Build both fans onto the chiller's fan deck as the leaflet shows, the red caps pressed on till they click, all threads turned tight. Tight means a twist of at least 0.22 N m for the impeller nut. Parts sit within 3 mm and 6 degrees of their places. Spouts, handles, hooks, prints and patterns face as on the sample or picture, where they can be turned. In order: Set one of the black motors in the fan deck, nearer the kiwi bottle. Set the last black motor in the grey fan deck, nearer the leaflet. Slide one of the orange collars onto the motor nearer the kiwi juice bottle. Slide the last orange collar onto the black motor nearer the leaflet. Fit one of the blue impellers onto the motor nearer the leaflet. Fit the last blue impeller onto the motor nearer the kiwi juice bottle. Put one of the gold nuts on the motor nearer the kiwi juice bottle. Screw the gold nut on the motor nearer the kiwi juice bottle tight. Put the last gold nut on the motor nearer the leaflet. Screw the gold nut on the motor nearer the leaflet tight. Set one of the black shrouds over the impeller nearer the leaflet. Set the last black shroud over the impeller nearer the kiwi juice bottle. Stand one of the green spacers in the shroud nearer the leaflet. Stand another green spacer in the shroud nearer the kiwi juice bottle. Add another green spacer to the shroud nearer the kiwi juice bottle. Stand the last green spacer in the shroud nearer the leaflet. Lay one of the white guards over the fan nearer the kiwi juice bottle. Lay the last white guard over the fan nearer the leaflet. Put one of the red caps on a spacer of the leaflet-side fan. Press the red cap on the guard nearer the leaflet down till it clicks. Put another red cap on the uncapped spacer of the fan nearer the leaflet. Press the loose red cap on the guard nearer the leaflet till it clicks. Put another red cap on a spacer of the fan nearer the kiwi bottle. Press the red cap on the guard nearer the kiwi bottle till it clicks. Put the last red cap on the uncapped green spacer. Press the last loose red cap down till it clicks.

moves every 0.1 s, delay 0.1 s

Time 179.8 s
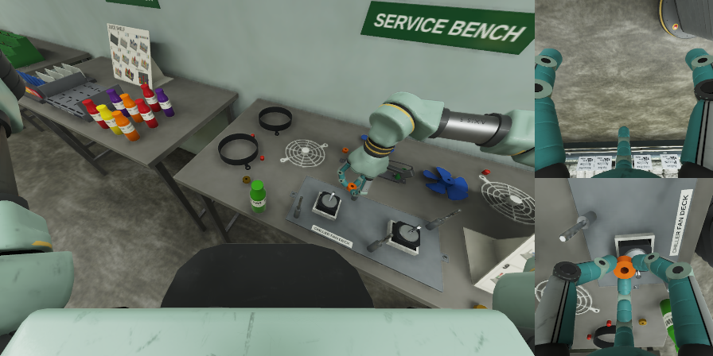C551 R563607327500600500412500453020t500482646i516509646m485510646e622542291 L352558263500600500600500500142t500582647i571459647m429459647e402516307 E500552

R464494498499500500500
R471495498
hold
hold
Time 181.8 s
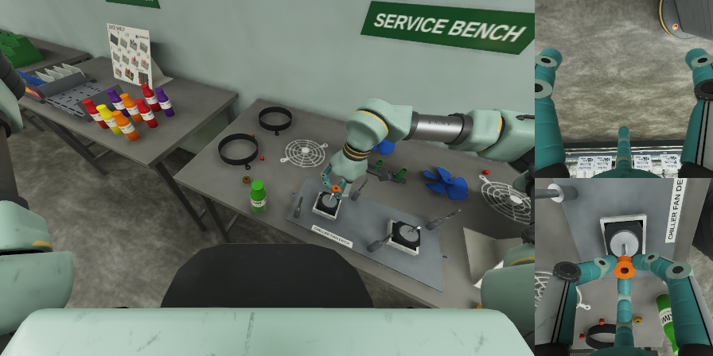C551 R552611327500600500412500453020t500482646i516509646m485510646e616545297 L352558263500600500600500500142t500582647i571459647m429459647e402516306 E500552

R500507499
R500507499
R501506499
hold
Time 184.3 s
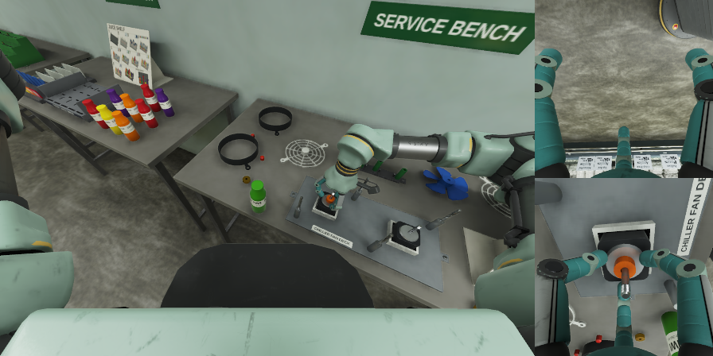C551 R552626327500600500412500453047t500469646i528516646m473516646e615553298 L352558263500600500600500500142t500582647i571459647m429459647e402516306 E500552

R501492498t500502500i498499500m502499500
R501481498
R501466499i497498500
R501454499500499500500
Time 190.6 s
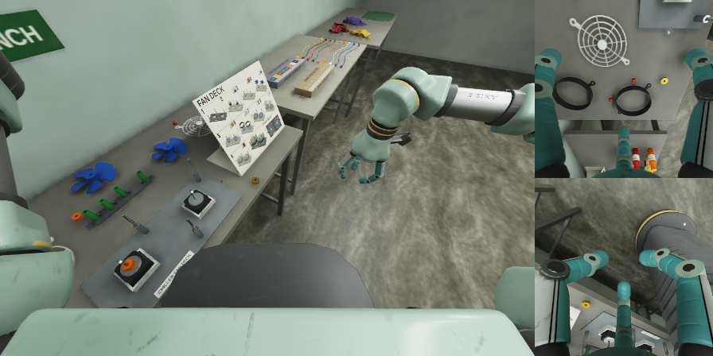C551 R564599332500600500465500406043t500471646i526515646m474515646e621534291 L352558263500600500600500500142t500582647i571459647m429459647e402516306 E500552

hold
L501499497499501500500
L501500496498503499500
L501501495496504499500e500508503
L501501495495506498500e499512504
L501501493494507498500e498516505
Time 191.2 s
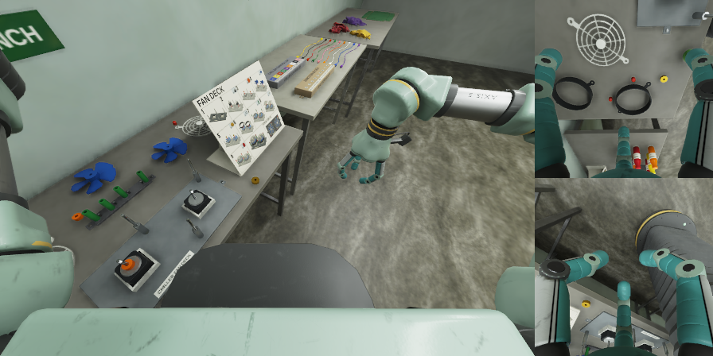C551 R564599332500600500465500406043t500471646i526515646m474515646e621534291 L352558262501600497600499497142t500582647i571459647m429459647e402517307 E500552

L502501492492508497500e498516505
L502502490491510496500e498517505
L502502489490511495500e497520505
L502502488489512494500e496521504
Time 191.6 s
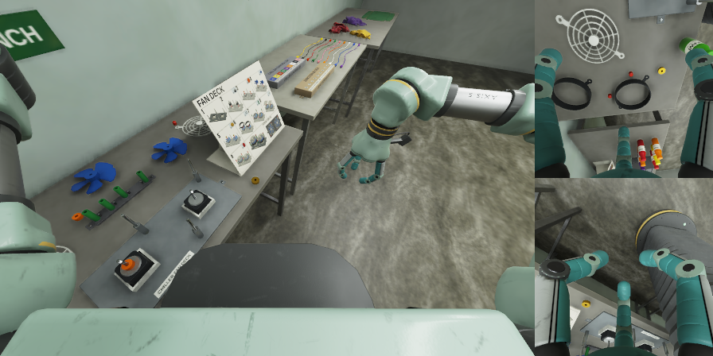C551 R564599332500600500465500406043t500471646i526515646m474515646e621534291 L352559260503599490599496490142t500582647i571459647m429459647e401521308 E500552

L502501487488513493500e497524505
L503501486487514492500e496525504
L503500485486516490500e495530504
L503499484485517489500e494532503
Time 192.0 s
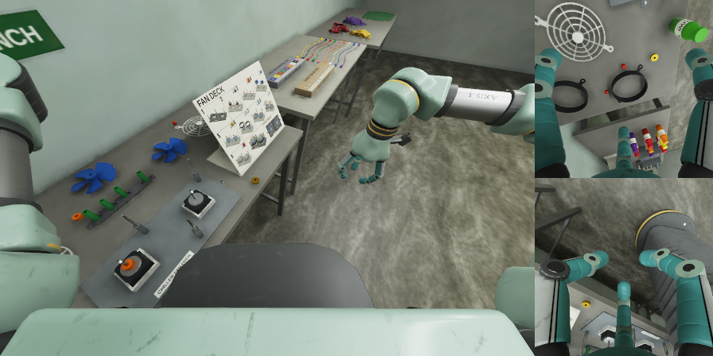C551 R564599332500600500465500406043t500471646i526515646m474515646e621534291 L353560256508597475596486476142t500582647i571459647m429459647e399529309 E500552

L503498483484517487500e494532502
L503497482483517486500e494533501
L504496482482517484500e494535500
L504494483482517482500e493539499
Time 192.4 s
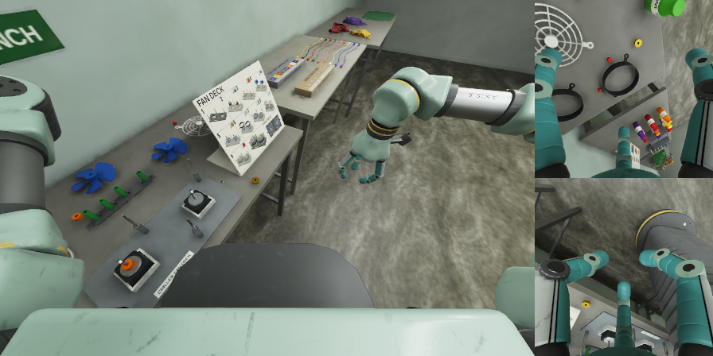C551 R564599332500600500465500406043t500471646i526515646m474515646e621534291 L354559250515589457587468463142t500582647i571459647m429459647e396539309 E500552

L504492483481517480500e493541497
L504490484481516478500e491541494
L504488484481516475500e491542492
L505486486481514473500e492541491
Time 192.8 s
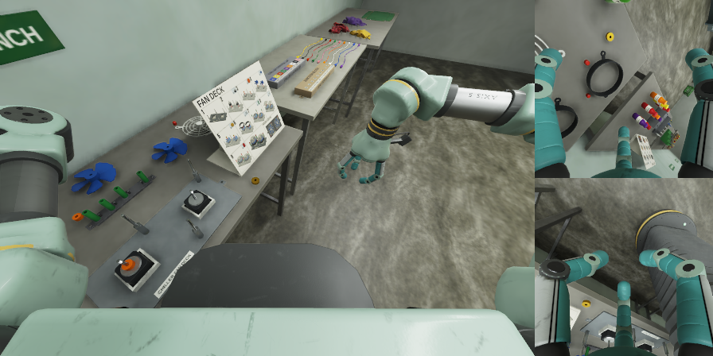C551 R564599332500600500465500406043t500471646i526515646m474515646e621534291 L355557245523574437570443457142t500582647i571459647m429459647e394552307 E500552

L505484487480513471500e491543488
L505482490480511470500e491543486
L504481493480509468500e491544483
L504479496480506467500e490543480
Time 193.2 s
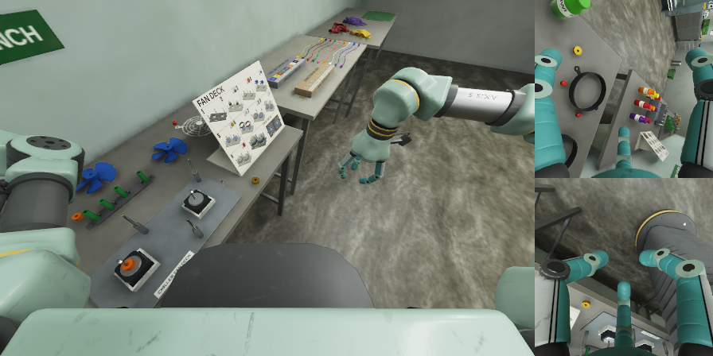C551 R564599332500600500465500406043t500471646i526515646m474515646e621534291 L357551241532551420543417464142t500582647i571459647m429459647e390565303 E500552

L504478499480503466500e490543477
L504476503479500465500e489543473
L503473509478496465500e487542469
L502469517475493467500e485541464
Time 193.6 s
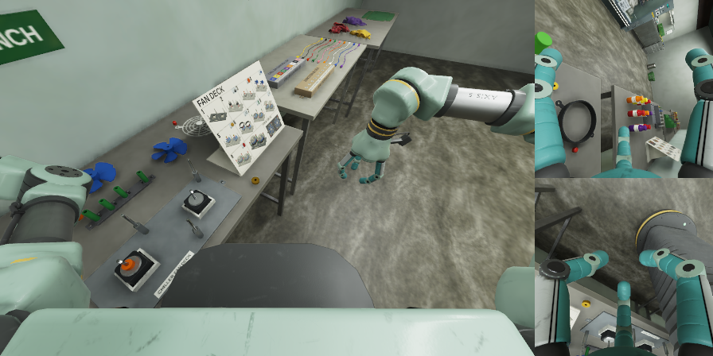C551 R564599332500600500465500406043t500471646i526515646m474515646e621534291 L358545240540523411513403481142t500582647i571459647m429459647e388576297 E500552

L501465527471490472500e483537459
L500460540463490481500e480533454
L499458556455492493500e477524452
L500461570447498504500e476516452
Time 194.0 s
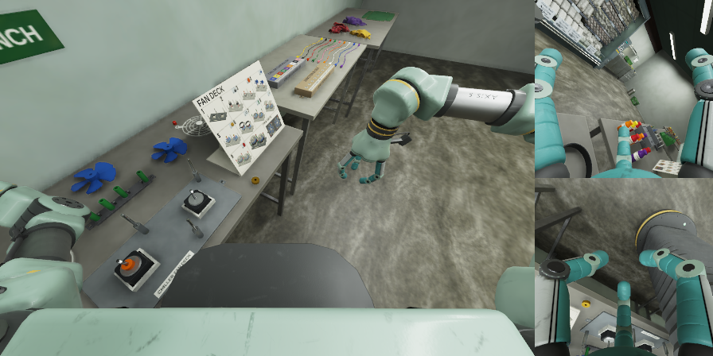C551 R564599332500600500465500406043t500471646i526515646m474515646e621534291 L358533248548482414482402510142t500582647i571459647m429459647e382588285 E500552

L503468580443504512500e476507456
L506479586440509516500e477501459
L509493588439512517500e477496463
L511507590437513517500e478492464
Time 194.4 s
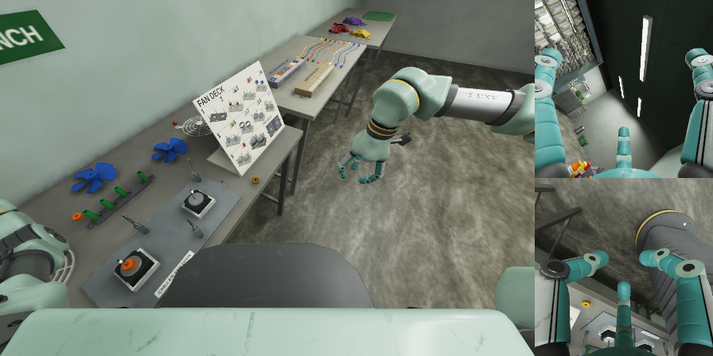C551 R564599332500600500465500406043t500471646i526515646m474515646e621534291 L359521275552438440491427568142t500582647i571459647m429459647e373592268 E500552

L514521590436512517500e478488466
L518534589435509518500e478482467
L523546587434503521500e477477469
L526556584435496526500e476468471
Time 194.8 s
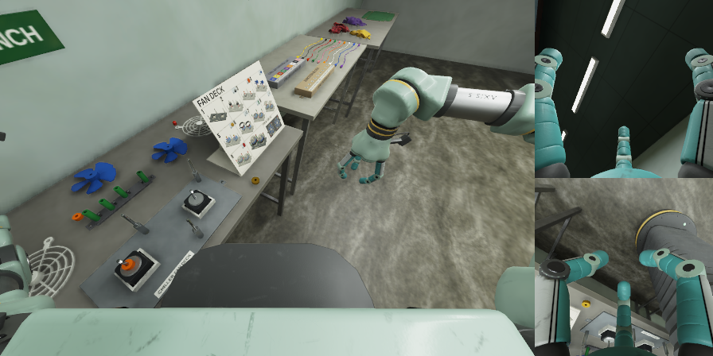C551 R564599332500600500465500406043t500471646i526515646m474515646e621534291 L363527305560422483510486598142t500582647i571459647m429459647e366587257 E500552

L527564578439488532500e474458473
L523569569446481539500e474447475
L512569556456475546500e475438475
L497561541468473552500e478430478
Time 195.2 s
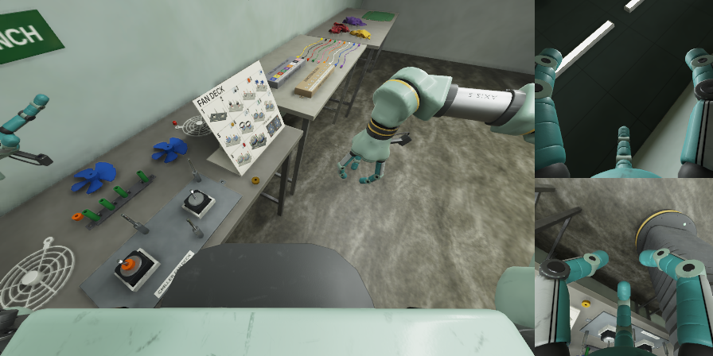C551 R564599332500600500465500406043t500471646i526515646m474515646e621534291 L372548331581452534492548587142t500582647i571459647m429459647e359573248 E500552

L480549524480473556500e482426476
L463533508491475557500
L449518492499478556500e491427468
L438507477503480555500e496432462
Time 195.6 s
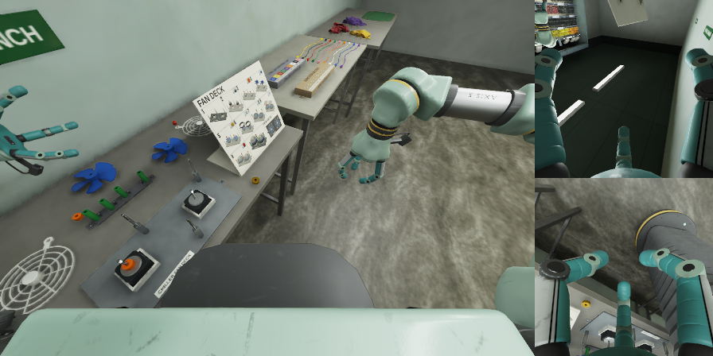C551 R564599332500600500465500406043t500471646i526515646m474515646e621534291 L365565340578509562441545567142t500582647i571459647m429459647e354551240 E500552

L429499463505482553500e501437456
L422494449505483551500e505444450
L418494436503485549500e510451446
L420497425501487547500e513460444
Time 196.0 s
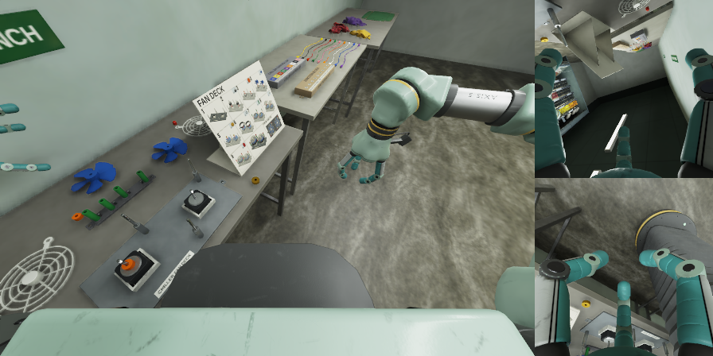C551 R564599332500600500465500406043t500471646i526515646m474515646e621534291 L343566330549543576416500554142t500582647i571459647m429459647e355531225 E500552

L426503417500491544500e515472443
L441513418499497540500e513487448
L463524431498506534500e509504458
L487535453497515527500e502519475
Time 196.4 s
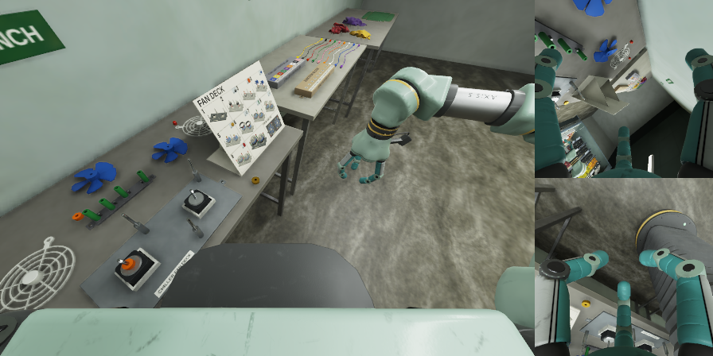C551 R564599332500600500465500406043t500471646i526515646m474515646e621534291 L321568310521556580419465546142t500582647i571459647m429459647e358525212 E500552

L509540478496523520500e496531492
L524541499496529516500e491536508
L534536515497534513500e489539521
L540530523498536512500e488536530
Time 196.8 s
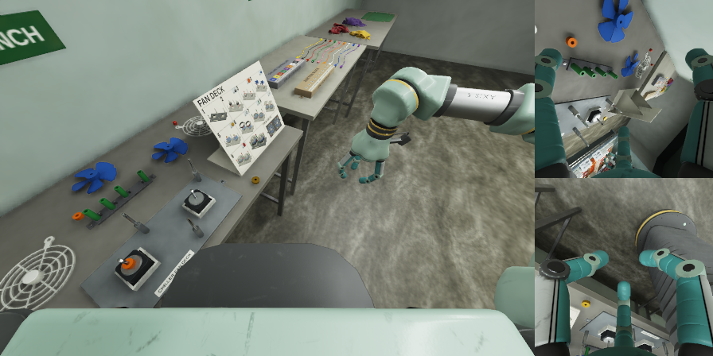C551 R564599332500600500465500406043t500471646i526515646m474515646e621534292 L321581300522564573444447564142t500582647i571459647m429459647e357535208 E500552

L542522528498536512500e488532537
L541515529499536512500e491526539
L538507530499535513500e492521542
L534502529500533514500e493515544
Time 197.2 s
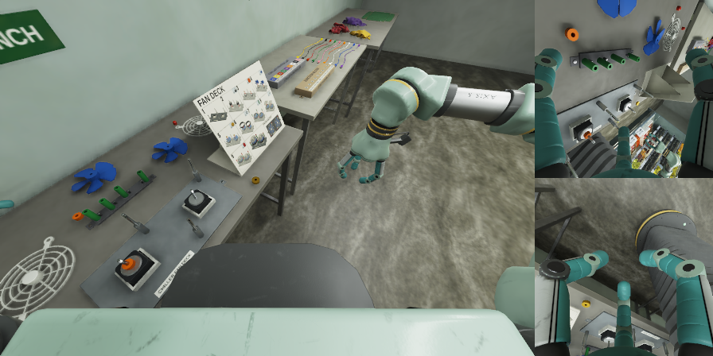C551 R564599332500600500465500406043t500471646i526515646m474515646e621534291 L332588306538569562475443578142t500582647i571459647m429459647e355543215 E500552

L531496528500531514500e495510544
L527491527500529514500e497505544
L524485526500528514500e499501543
L521481524500526515500
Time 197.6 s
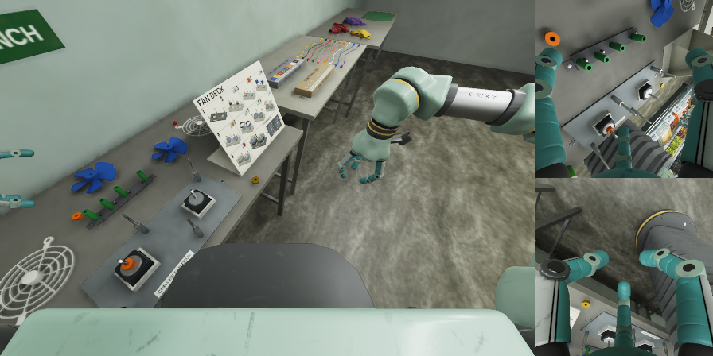C551 R564599332500600500465500406043t500471646i526515646m474515646e621533291 L343588316546576545515443580142t500582647i571459647m429459647e353546231 E500552

L518477522500524515500
L516475519500522515500e503493538
Re499499501 L513473517500520515500e504488535
Re499499501 L510473515499518515500e505484532
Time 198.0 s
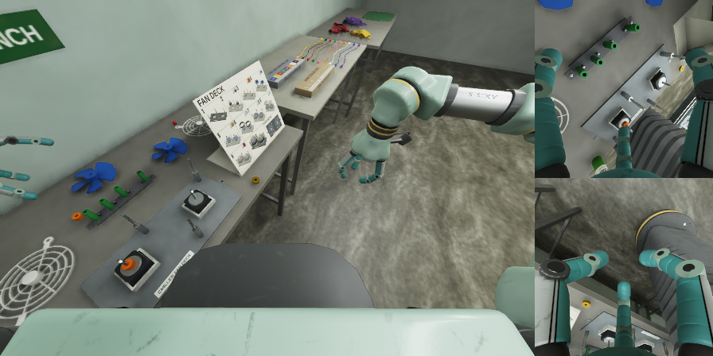C551 R564599332500600500465500406043t500471646i526515646m474515646e621534291 L348583322545583535541447574142t500582647i571459647m429459647e354546239 E500552

L506474513499516516500e505483531
L501477510498515516500e506483528
L497480506497514517500e506482525
L492486503495513517500e507482521
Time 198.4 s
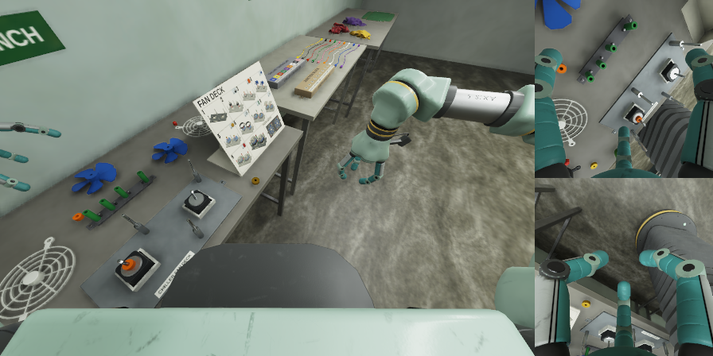C551 R564599332500600500465500406043t500471646i526515646m474515646e621534291 L349576327535590525565458563142t500582647i571459647m429459647e355540249 E500552

L487493499494511518500e506482517
L483500495493509517500e504487516
L481504492492508516500e504490512
L481507490492507514500
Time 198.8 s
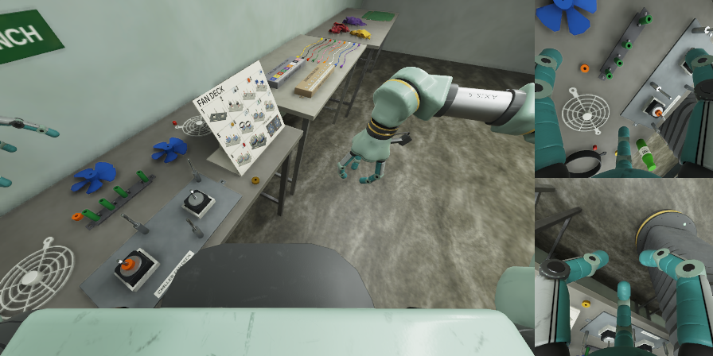C551 R564599332500600500465500406043t500471646i526515646m474515646e621533291 L344574326520597516578474557142t500582647i571459647m429459647e356536253 E500552

L482509490492506512500
L483510490493505510500
L485509490493504509500
L487508491494504508500
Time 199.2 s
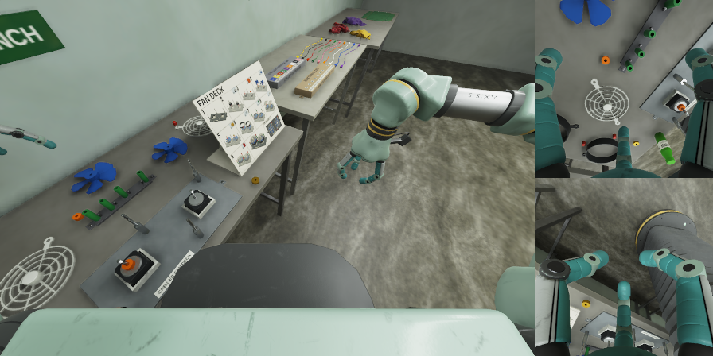C551 R564599332500600500465500406043t500471646i526515646m474515646e621534291 L339577324510599508583488554142t500582647i571459647m429459647e357535255 E500552

L489506491495503507500
L492504493496503505500
L494502494497502504500
L496501496
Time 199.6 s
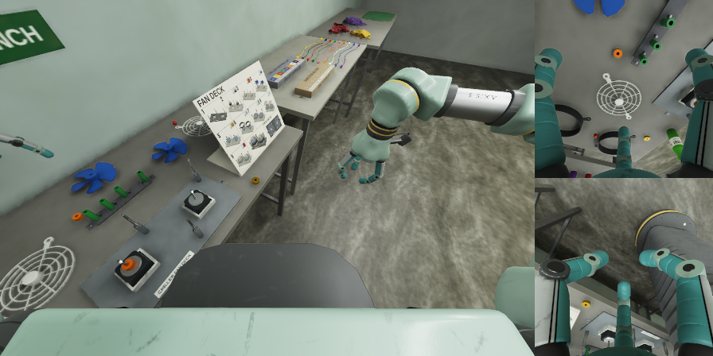C551 R564599332500600500465500406043t500471646i526515646m474515646e621534291 L334580321502600501586498551142t500582647i571459647m429459647e357535255 E500552

hold
L500499498
hold
hold
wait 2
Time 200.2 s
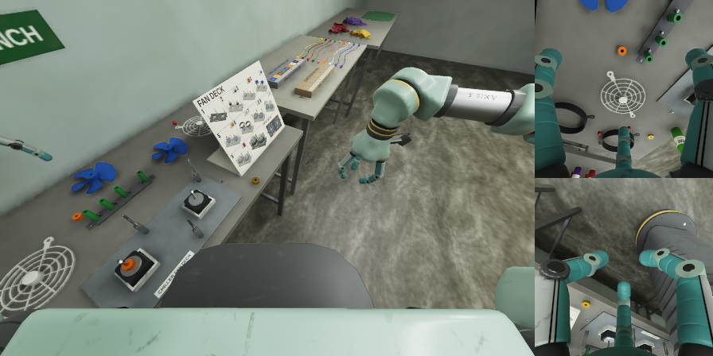C551 R564599332500600500465500406043t500471646i526515646m474515646e621534291 L333581321500600500587500550142t500582647i571459647m429459647e357535255 E500552

L503497497
L503496497
hold
hold
hold
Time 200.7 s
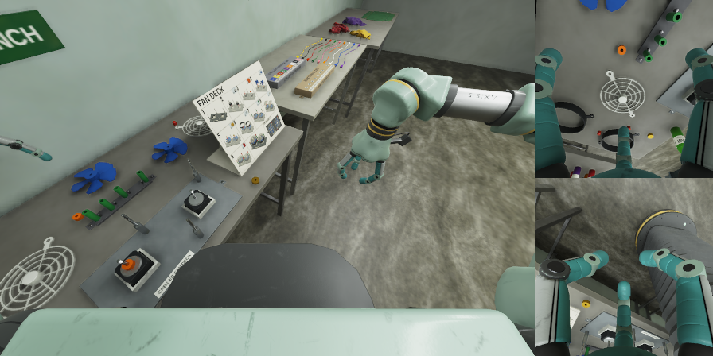C551 R564599332500600500465500406043t500471646i526515646m474515646e621534291 L334580320500600500587500550142t500582647i571459647m429459647e357535255 E500552

hold
L502496498t500492500i493504500m507504500
L502495498t500488500i489506500m510506500
L501497498t500489500i490506500m510506500
L501502498t500491500i491505500m509505500
L500508497t500494500i490506500m510505500
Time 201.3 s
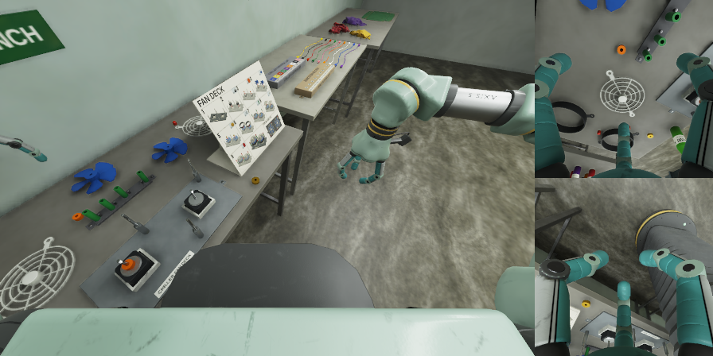C551 R564599332500600500465500406043t500471646i526515646m474515646e621534291 L334580320500600500587500550126t500571647i561465647m438464647e357535255 E500552

L501513497t500495500i490506500m510506500
L500517497t500495500i491506500m509505500
L500520497t500493500i490506500m509506500
L500522497t500492500i490506500m510506500
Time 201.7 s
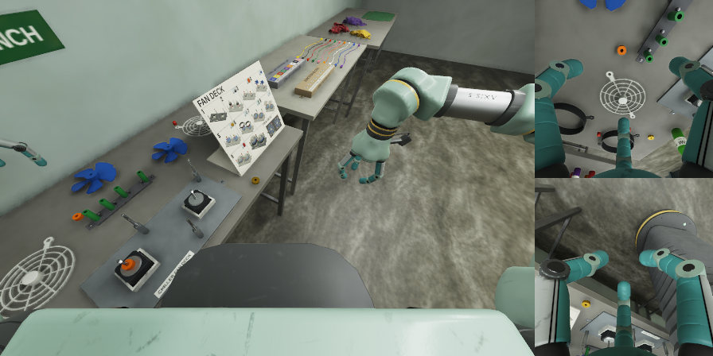C551 R564599332500600500465500406043t500471646i526515646m474515646e621534291 L334583320500600500587500550105t500564647i551471647m449470647e357537254 E500552

L501523496t500492500i490505500m510506500
L501523497t500492500i490506500m510506500
L501523497t500492500i490506500m510506500
L500523497t500492500i489506500m511506500
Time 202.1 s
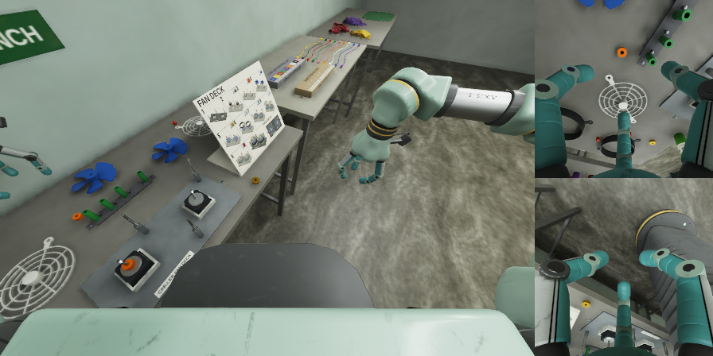C551 R564599332500600500465500406043t500471646i526515646m474515646e621534291 L333592319500600500587500550079t500553647i538478647m461478647e356540252 E500552

L500523497t500491500i489506500m511506500
L500523497t500489500i495503500m505503500
L501523497t500488500i495503500m505503500
L501523496t500487500m503502500
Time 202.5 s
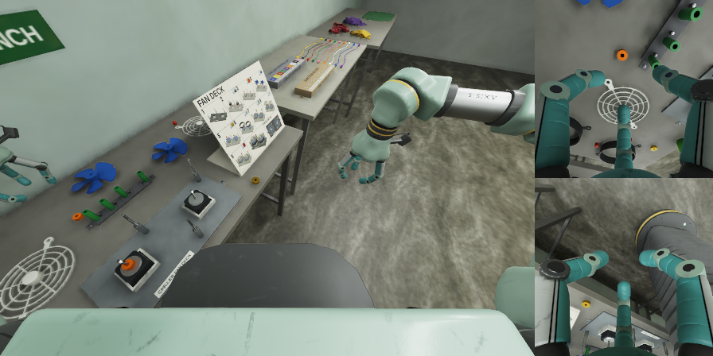C551 R564599332500600500465500406043t500471646i526515646m474515646e621534291 L333599319500600500587500550057t500544647i528484647m471484647e356542252 E500552

L501522496t500497499i495503499m505503499
L500523496t500487496i482510493m518511493
L500523497t500497499i497502499m504502499
L500523497t500486496i487507494m513507494
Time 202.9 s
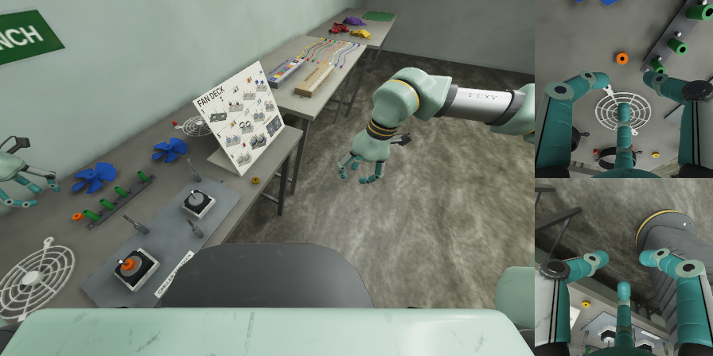C551 R564599332500600500465500406043t500471646i526515646m474515646e621534291 L333606318500600500587500550040t500533646i522487646m478487646e355544251 E500552

L500523497t500501502i509495503m491495503
L500523497
L500523497m490494504
L500522497
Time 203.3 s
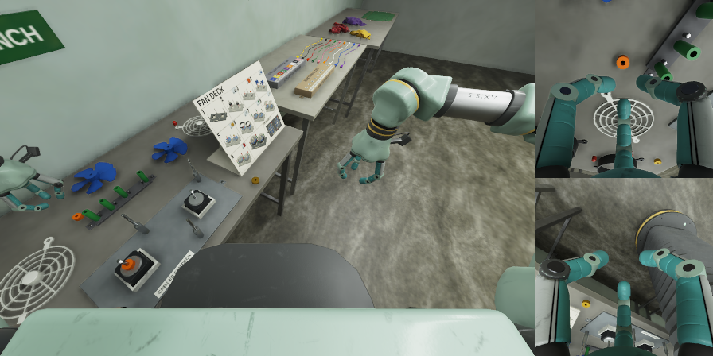C551 R564599332500600500465500406043t500471646i526515646m474515646e621534291 L332615318500600500587500550037t500528646i522487646m478487646e355546251 E500552

L501522497
L501521497
L501519497
L501516497
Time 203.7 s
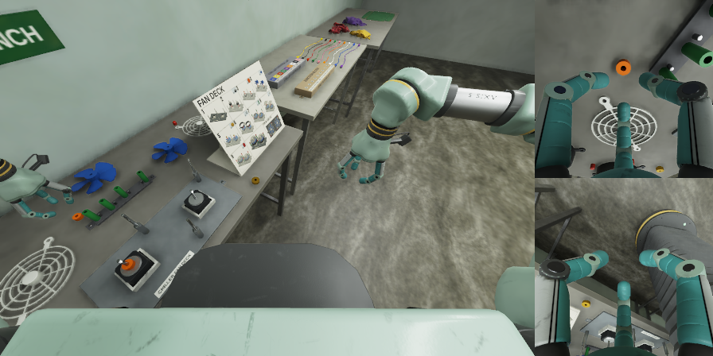C551 R564599332500600500465500406043t500471646i526515646m474515646e621534291 L332622317500600500587500550041t500529647i525486646m475486647e356548252 E500552

L501513497
L501509498e501500505
L501507498e500499505
L501503499
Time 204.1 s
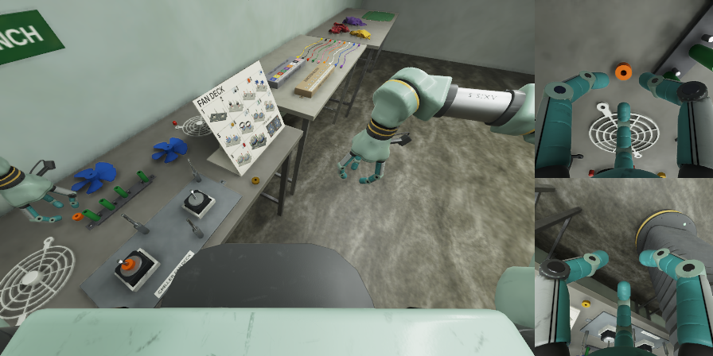C551 R564599332500600500465500406043t500471646i526515646m474515646e621534291 L332627316500600500587500550042t500529647i525486646m475486647e356549253 E500552

hold
hold
hold
hold
